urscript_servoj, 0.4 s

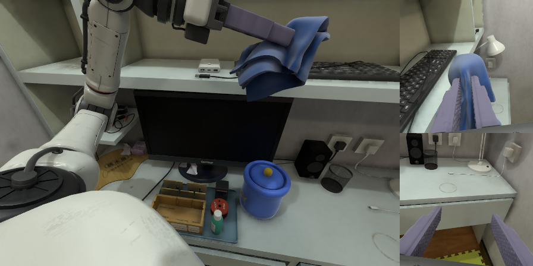R joints -36 35 44 127 86 -52 -35, 418 -392 225, 84 34 -42, 38 -93 0, 81. L joints 67 68 -7 128 90 -76 26, 442 230 600, 82 -51 -27, -53 -85 1, 17. Torso joints 390. Base. Head 50 34. Camera 127 68 618, 53 64 -56, 77 -64 0
servoj([-0.6288, 0.6152, 0.7762, 2.2180, 1.4946, -0.9053, -0.6154]) # right
rq_move(94) # right
servoj([1.1691, 1.1818, -0.1145, 2.2264, 1.5758, -1.3295, 0.4517]) # left
rq_move(222) # left
set_torso([0.390])
set_base([0.000, 0.000, 0.0000])
set_head([0.8725, 0.5922])

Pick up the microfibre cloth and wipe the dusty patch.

servoj([-0.6294, 0.6153, 0.7766, 2.2194, 1.4924, -0.9053, -0.6130]) # right
servoj([1.4671, 1.3368, -0.0831, 2.0793, 1.8085, -1.6362, 0.4473]) # left
rq_move(236) # left
set_base([0.000, 0.000, -0.0003])
